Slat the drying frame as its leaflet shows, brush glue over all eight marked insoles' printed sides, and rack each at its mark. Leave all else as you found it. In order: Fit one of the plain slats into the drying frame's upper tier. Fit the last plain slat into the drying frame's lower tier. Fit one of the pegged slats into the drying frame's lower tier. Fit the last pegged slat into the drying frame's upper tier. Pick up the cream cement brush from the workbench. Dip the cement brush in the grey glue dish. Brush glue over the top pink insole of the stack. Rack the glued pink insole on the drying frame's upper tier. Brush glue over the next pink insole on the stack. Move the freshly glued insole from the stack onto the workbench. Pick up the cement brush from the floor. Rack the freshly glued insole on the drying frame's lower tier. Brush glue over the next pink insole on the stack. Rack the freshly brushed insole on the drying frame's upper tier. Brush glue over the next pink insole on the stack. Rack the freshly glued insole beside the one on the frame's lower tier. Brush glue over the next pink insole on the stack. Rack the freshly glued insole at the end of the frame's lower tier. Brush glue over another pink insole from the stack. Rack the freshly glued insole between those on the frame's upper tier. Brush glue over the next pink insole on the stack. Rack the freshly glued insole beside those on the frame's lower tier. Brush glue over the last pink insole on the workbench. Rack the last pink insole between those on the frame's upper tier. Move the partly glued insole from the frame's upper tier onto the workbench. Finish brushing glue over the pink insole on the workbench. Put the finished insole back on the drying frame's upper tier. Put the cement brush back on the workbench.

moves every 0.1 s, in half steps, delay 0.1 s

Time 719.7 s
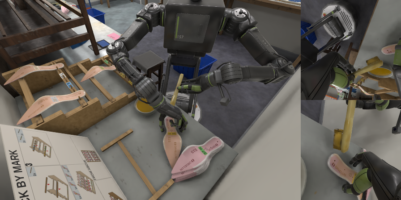C548 R519643335500591459600503506064t513509624i521588625m504588625r490540566l478539560e459595415 L532620373404524517471415456003t512461623i521444627m504442626r488443621l472435610e639601381

hold
hold
hold
hold
hold
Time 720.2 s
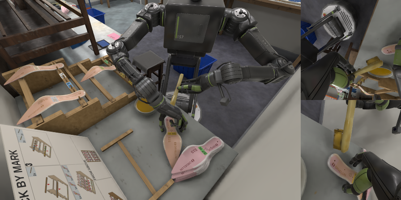C548 R519643335500591459600503506064t513509624i521588625m504588625r490540566l478539560e459595415 L532620373404524517471415456003t512461623i521444627m504442626r488443621l472435610e639601381

hold
hold
hold
hold
hold
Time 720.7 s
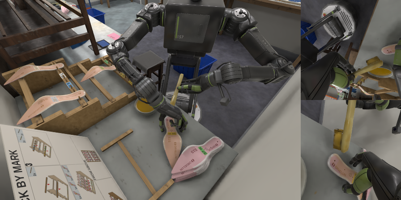C548 R519643335500591459600503506064t513509624i521588625m504588625r490540566l478539560e459595415 L532620373404524517471415456003t512461623i521444627m504442626r488443621l472435610e639601381

hold
hold
hold
hold
hold
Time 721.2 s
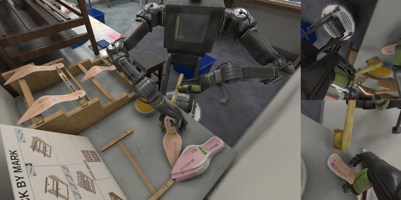C548 R519643335500591459600503506064t513509624i521588625m504588625r490540566l478539560e459595415 L532620373404524517471415456003t512461623i521444627m504442626r488443621l472435610e639601381

hold
hold
hold
R500498506
R502498507
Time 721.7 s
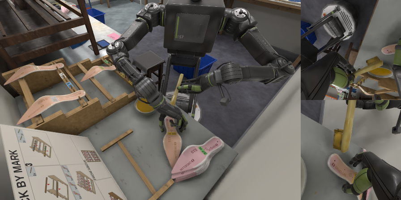C548 R520643335500591459600503506064t513509624i521588625m504588625r490540566l478539560e459595415 L532620373404524517471415456003t512461623i521444627m504442626r488443621l472435610e639601381

hold
hold
R500500503
hold
hold
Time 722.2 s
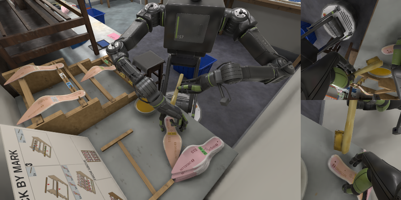C548 R520643335500591459600503506064t513509624i521588625m504588625r490540566l478539560e459596415 L532620373404524517471415456003t512461623i521444627m504442626r488443621l472435610e639601381

hold
Rt501508500i500493500m500493500
Rt502513500i500489500m500490500
Ri500489500m500490500
Ri500491500m500490500
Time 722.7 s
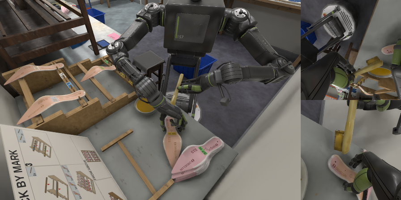C548 R520643335500591459600503506045t515520624i521579625m504580626r490540566l478539560e459596415 L532620373404524517471415456003t512461623i521444627m504442626r488443621l472435610e639601381

Ri500492500m500492500
Rt501503499i500492500m500491499
Rt501506499i499493500m500490498
Rt502510498i499493500
Rt502515498i499492500
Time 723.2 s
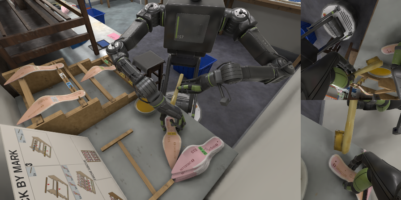C548 R520643335500591459600503506040t516517625i521572626m504572626r490540566l478539560e459596415 L532620373404524517471415456003t512461623i521444627m504442626r488443621l472435610e639601381

Rt502519497i500491499
Rt502523496i500491498
hold
hold
hold
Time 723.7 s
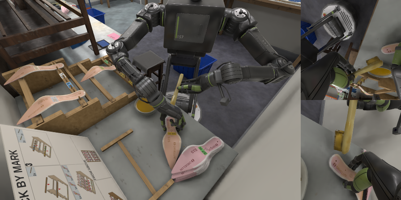C548 R520643335500591459600503506039t516520625i521573626m503573626r490540566l478539560e459596415 L532620373404524517471415456003t512461623i521444627m504442626r488443621l472435610e639601381

R497492503500504500500
R495486503500508500500
R490488502498516499500t498503499i500497499
R486494501500524500500t498505499i500496499
R486498501500526500500t498507499
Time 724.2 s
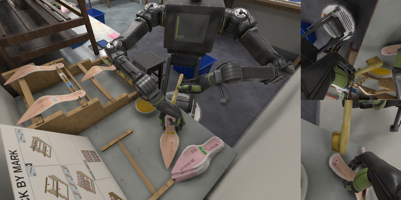C548 R518642335495591459600503494040t516518625i521573626m503572626r490540566l478539560e456594417 L532620373404524517471415456003t512461623i521444627m504442626r488443621l472435610e639601381

R487498502500522500500t498513498i501495498
R492502503500514500500t499517497i501494498e492496506
R496506502500508500500t500521495i501494498e497494500
R497506500
R499502502
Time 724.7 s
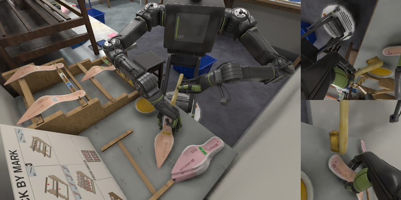C548 R515643335490591460598503481039t515520624i522573625m504574626r490540566l478539560e454593418 L532621373404524517471415456003t512461623i521444627m504442626r488443621l472435610e639601381

Rt498504500i498497501
Rt498506500i497495501
Rt499508500i497494501
Rt500514499i498492500
Rt501519497i500492498
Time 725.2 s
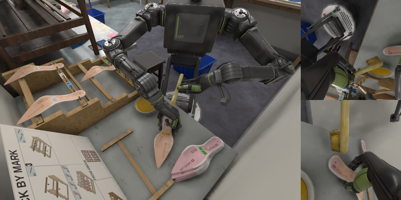C548 R515643335490591460598503481040t514517625i519572627m503572626r490540566l478539560e454593418 L532620373404524517471415456003t512461623i521444627m504442626r488443621l472435610e639601381

Rt502523495i502495498
hold
hold
hold
Rt499503499i500496499
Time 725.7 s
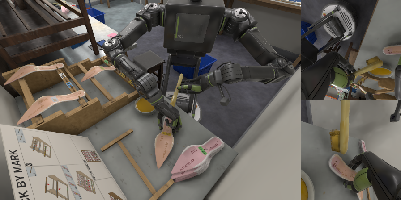C548 R515643335490591460598503481039t514521625i521574626m503575626r490540566l478539560e454593418 L532620373404524517471415456003t512461623i521444627m504442626r488443621l472435610e639601381

Rt499504499i500493499
Rt499506498i500491498 L492500491500498500500
Rt500512498i500490498 L483504474503496500500
Rt501517497 L470510452504494501500
Rt502522495i500493498 L463514433504494501500
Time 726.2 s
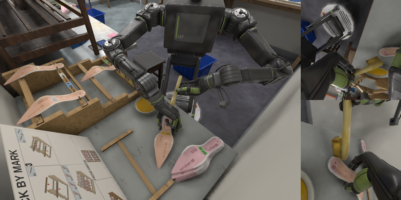C548 R515643335490591460598503481039t514517625i521570625m504572626r490540566l478539560e454593418 L528622367404523515472416454003t512461623i521444627m504442626r488443621l472435610e635602380

L467514434503494500500
L478510446
L491512474500498500500
Ri500498501 L502520504
Ri499497501 L509520532
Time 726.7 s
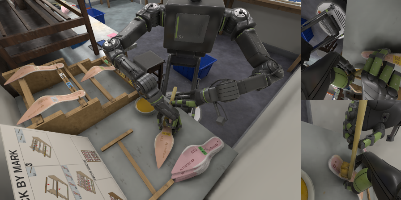C548 R515643335490591460598503481039t514519624i521573625m504574626r490540566l478539560e454593418 L523627356404523514473417452003t512461623i521445627m504442626r488442621l472435610e627603378

Ri499495501 L515514550
Rt501517496i499491499m500490497 L517506557
Ri500490498 L517500557
L508496531
L498494493
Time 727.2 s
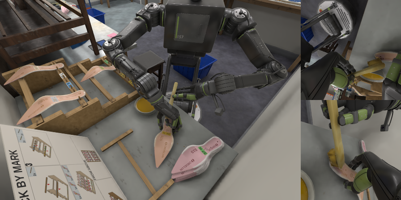C548 R515643336490591460598503481039t515521624i520574626m503575626r490540566l478539560e454593418 L527628368403523513474416452003t511461623i521445627m504442626r488441621l472435610e635605381

L487486454
L476476424
L482484439
L493506486
L508518528
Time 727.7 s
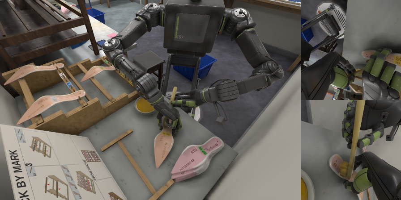C548 R515643335490591460598503481039t515521624i521574626m503574626r490540566l478539560e454593418 L523626356404523514473417452003t512461623i521445627m504442626r488442621l472435610e627603378

L516514551
L518506558
L517500557
L508496531
L498494493
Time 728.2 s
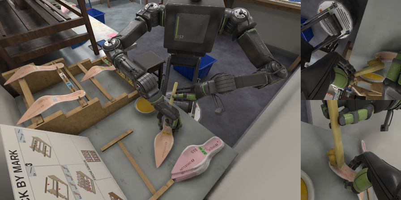C548 R515643335490591460598503481039t515520624i521574626m503574626r490540566l478539560e454593418 L527628368403523513474416452003t511461623i521445627m504442626r488441621l472435610e635605381

L485486453
L476476424
L482484439
L495508488
L509518529
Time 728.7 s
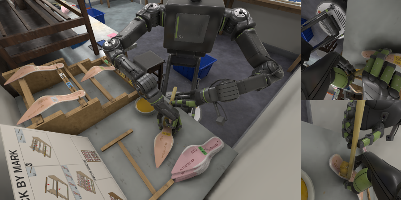C548 R515643335490591460598503481039t515521624i521574626m503574626r490540566l478539560e454593418 L523627356404523514473417452003t512462623i521445627m504442626r488442621l472435610e627603378

L516514551
L517504557
L515500556501500498500
L508496531
L498496493
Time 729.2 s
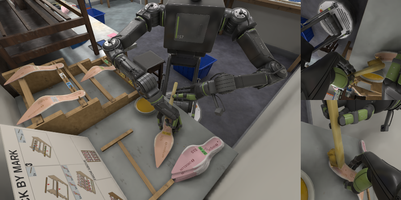C548 R515643336490591460598503481039t515520624i521574626m503574626r490540566l478539560e454593418 L527628368404523513473417451003t511461623i521445627m504442626r488441621l472435610e634605381

L487486454
L478476422
L482484439
L495508488
L508518531
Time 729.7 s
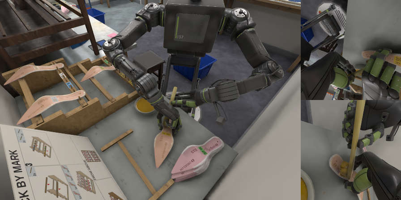C548 R515643335490591460598503481039t515520624i521574626m503574626r490540566l478539560e454593418 L523627356404524514473417451003t512462623i521445627m504442626r488442621l472435610e626603378

L516514551
L517504557
L515500556
L511494542
L505490518
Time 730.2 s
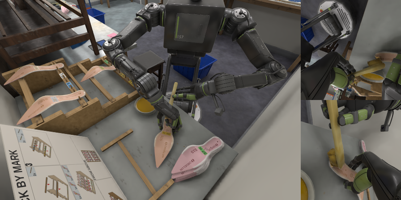C548 R515643335490591460598503481039t515521624i521574626m503574626r490540566l478539560e454593418 L527628369404523513473417451003t511461623i521445627m504442626r488441621l472435610e635605381

L500480500
L499468489
L499470489
hold
L499496502
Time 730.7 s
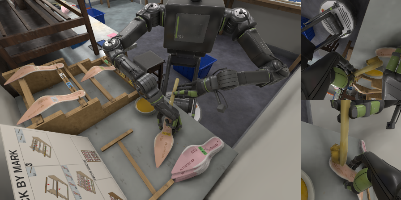C548 R515643335490591460598503481039t515521624i521574626m503574626r490540566l478539560e454593418 L527623367404523513473417451003t512461623i521444627m504442626r488443621l472435610e634603380

hold
hold
hold
hold
hold
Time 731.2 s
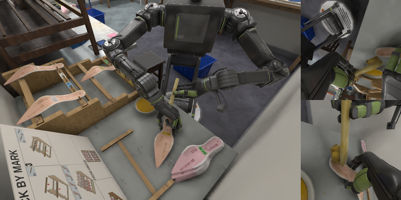C548 R515643335490591460598503481039t515521624i521574626m503574626r490540566l478539560e454593418 L527623367404523513473417451003t512461623i521444627m504442626r488443621l472435610e634603380

hold
hold
hold
hold
hold
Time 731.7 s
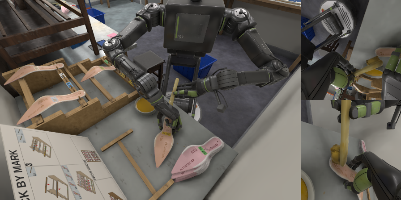C548 R515643335490591460598503481039t515521624i521574626m503574626r490540566l478539560e454593418 L527623367404523513473417451003t512461623i521444627m504442626r488443621l472435610e634603380

hold
hold
hold
hold
hold
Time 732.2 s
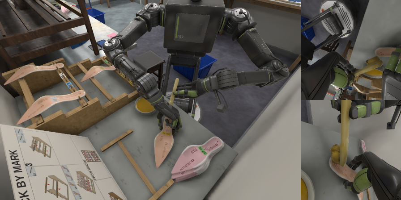C548 R515643335490591460598503481039t515521624i521574626m503574626r490540566l478539560e454593418 L527623367404523513473417451003t512461623i521444627m504442626r488443621l472435610e634603380

hold
hold
hold
hold
hold
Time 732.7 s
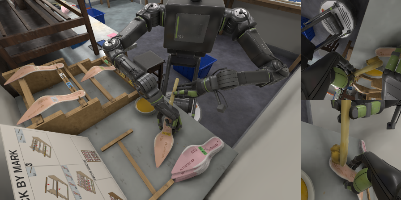C548 R515643335490591460598503481039t515521624i521574626m503574626r490540566l478539560e454593418 L527623367404523513473417451003t512461623i521444627m504442626r488443621l472435610e634603380

hold
hold
hold
hold
hold
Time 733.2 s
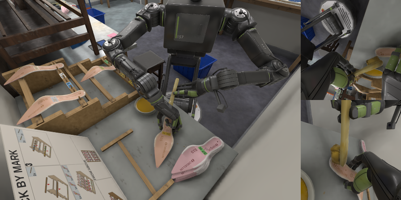C548 R515643335490591460598503481039t515521624i521574626m503574626r490540566l478539560e454593418 L527623367404523513473417451003t512461623i521444627m504442626r488443621l472435610e634603380

hold
hold
L511492515497502500500
L520484528496504499500
L522476535498502499500
